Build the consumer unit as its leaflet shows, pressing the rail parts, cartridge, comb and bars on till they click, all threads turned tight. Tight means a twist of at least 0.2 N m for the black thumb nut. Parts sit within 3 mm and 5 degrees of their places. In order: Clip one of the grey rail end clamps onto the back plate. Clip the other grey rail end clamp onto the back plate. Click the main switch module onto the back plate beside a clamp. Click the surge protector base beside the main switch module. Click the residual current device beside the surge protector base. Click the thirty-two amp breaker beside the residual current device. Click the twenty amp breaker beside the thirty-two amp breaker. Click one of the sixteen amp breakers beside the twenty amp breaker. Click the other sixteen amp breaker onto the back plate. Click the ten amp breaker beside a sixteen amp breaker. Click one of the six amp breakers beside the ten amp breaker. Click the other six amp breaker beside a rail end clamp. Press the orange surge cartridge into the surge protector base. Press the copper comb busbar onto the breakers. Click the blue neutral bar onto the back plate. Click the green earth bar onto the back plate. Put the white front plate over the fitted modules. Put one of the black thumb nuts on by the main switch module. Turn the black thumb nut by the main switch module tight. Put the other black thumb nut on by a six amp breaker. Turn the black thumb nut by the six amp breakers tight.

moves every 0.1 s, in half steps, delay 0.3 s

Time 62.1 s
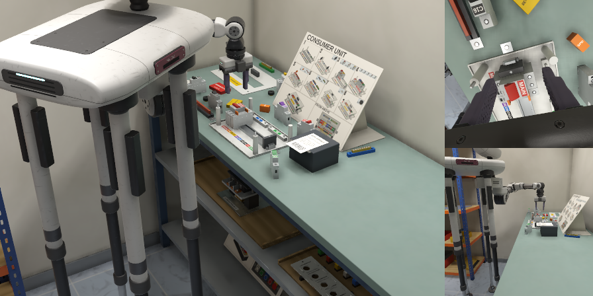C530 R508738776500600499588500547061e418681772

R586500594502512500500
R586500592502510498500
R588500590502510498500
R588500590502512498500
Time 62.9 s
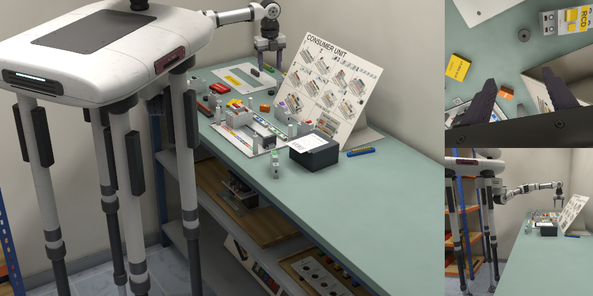C530 R541737816500600499595500532061e456685780

R541522541
R521534517
R508532507
R504520502
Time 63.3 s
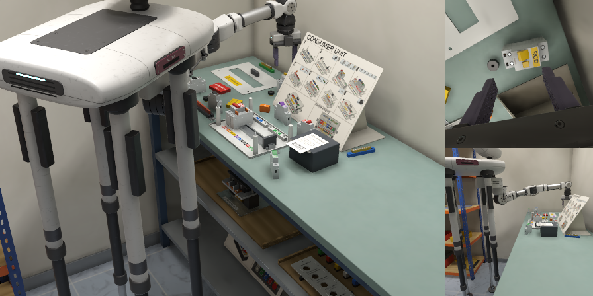C530 R555739831500600499596500527061e483689775

R502510500
hold
hold
hold
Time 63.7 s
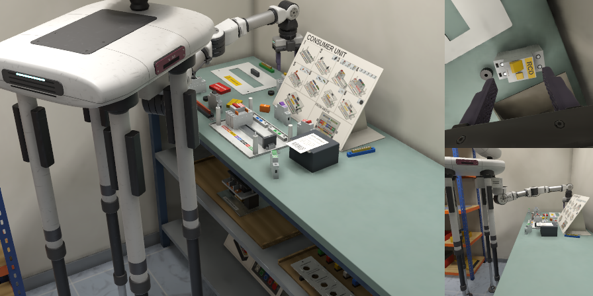C530 R557745832500600500596500527061e488693774

R502520500
R502542500500502500500
R500550500
R500544502500500500474
R500528500
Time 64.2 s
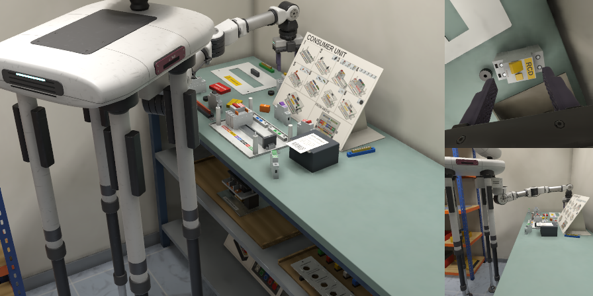C530 R557746832500600500596500527061e487693774

R502514500
hold
hold
hold
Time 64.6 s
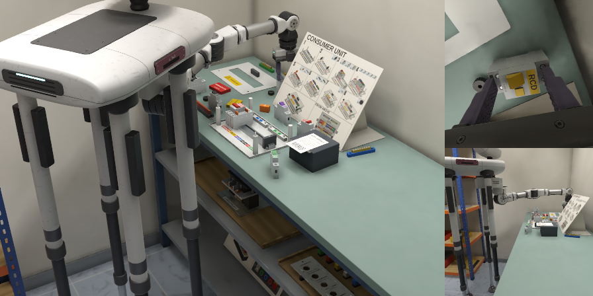C530 R557755832500600500596500526061e487698775

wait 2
R500478500
R494456500
R474436496500498500500
R446432492500496500500
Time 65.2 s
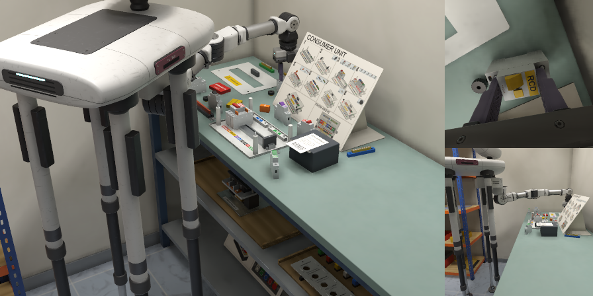C530 R557756832500600500596500526044e487698775

R416434490500494500500
R395440485498492500500
R383444474498492500500
R386448462498490500500
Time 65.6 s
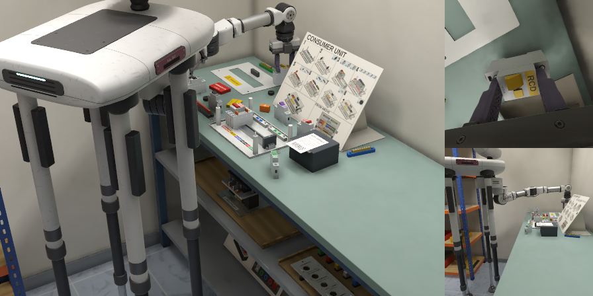C530 R552744831500600500596500528044e480692777

R402458435498490502500e378476492
R422466409498490502500e387478483
R447476386498490502500
R468484376498490500500
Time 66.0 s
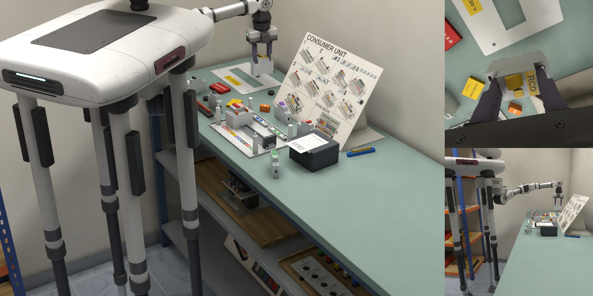C530 R529733826501600500594499534044e452684780

R487494369498490500500
R495498367498490502500
R499498366498490502500
R501500366498490500500e487482489
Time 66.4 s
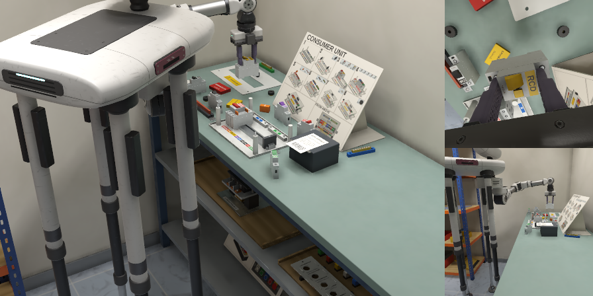C530 R517727805500600500591499541044e432679776

R501502368498490500500e494486494
R503506370498490500500e507514509
R502510382498492500500e517518511
R502518404498494500500e520506507
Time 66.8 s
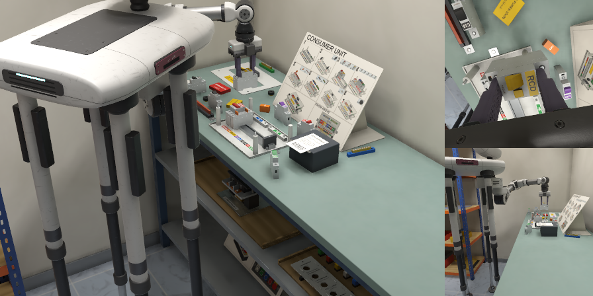C530 R516727777500600500588500547044e426674772

R500526442e514502505
R502534476
R500530496
R500518500
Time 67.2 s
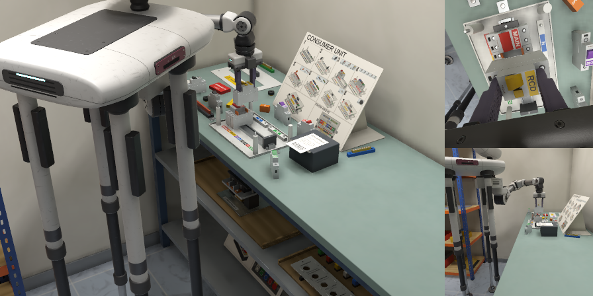C530 R516729753500600500585500553044e428675773

R500506500
hold
hold
hold
